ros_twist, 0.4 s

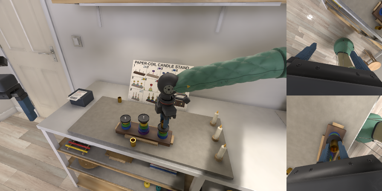R 602 -117 128, 0 0 -100, -98 -21 0, 26. L 447 364 326, 0 0 -100, 0 -100 0, 110. Camera 148 -1 585, 83 -3 -55, -4 -100 0

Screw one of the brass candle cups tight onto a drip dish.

right_twist: {linear: {x: 0.000, y: 0.000, z: 0.000}, angular: {x: 0.00, y: 0.00, z: -2.08}}
right_gripper: {position: 0.000}
left_twist: {linear: {x: 0.000, y: 0.000, z: 0.000}, angular: {x: 0.00, y: 0.00, z: 0.00}}
left_gripper: {position: 0.110}
